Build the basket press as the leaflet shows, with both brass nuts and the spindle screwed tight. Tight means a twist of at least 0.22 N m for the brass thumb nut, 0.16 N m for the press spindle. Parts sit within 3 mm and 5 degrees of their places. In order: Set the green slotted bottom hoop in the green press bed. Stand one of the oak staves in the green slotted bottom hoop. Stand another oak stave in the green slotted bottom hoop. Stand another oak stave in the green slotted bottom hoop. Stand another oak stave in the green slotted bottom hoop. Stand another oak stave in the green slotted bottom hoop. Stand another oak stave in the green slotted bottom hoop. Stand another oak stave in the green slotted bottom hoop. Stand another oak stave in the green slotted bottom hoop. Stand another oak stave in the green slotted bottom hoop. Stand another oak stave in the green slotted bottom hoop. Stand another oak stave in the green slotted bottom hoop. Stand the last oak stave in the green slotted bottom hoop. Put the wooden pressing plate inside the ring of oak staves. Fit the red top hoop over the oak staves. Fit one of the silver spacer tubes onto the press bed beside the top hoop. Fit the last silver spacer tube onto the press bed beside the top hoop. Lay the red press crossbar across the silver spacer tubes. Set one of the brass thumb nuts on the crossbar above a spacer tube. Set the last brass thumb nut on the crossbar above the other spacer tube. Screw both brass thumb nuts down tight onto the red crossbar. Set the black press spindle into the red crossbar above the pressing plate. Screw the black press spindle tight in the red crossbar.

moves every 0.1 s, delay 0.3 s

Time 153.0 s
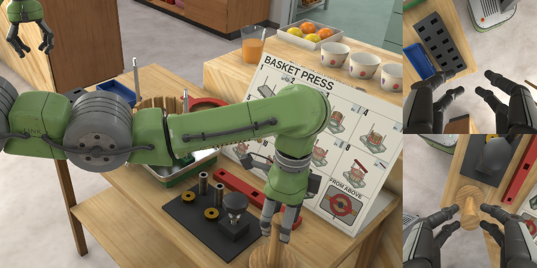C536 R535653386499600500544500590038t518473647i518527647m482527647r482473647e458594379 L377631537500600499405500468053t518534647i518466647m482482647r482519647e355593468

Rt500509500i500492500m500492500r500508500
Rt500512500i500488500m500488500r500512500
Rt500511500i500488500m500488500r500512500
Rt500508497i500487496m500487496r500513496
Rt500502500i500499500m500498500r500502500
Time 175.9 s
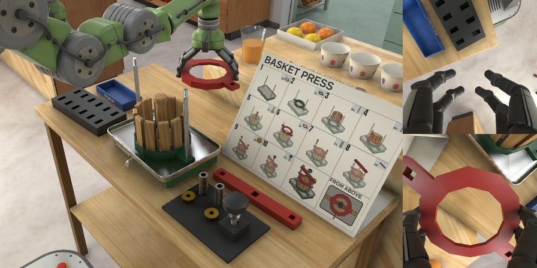C536 R504648532500600500401500512126t519415638i518584638m482584639r482415638e459589468 L382643573500600500405500469053t518534647i518466647m482482647r482519647e359607504

R500478498i502449510m502450510r502555510e501478501 L500479499e501480501
R500478498i502449510m502450510r502555510e501478501 L500480499e501480501
R499477498i502449510m502450509r502555510e501478501 L500478498e501479501
R499477498i502449510m502450509r502555510e501478502 L499478498e501479501
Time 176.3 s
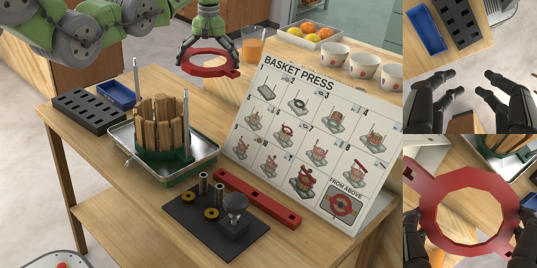C536 R504639532500600500401500512126t519415638i518584638m482584639r482415638e459579469 L382634573500600500405500469053t518534647i518466647m482482647r482519647e359597504

R499478498i502449510m502450509r502555510e501478502 L499479498e501480501
R499478498i502449510m502450510r502555510e501478502 L499479498e501480502
R500477499i502449510m502450510r502555510e501478502 L500479499e501480502
R500478499i502449510m502450509r502555510e501479502 L500479499e501480502
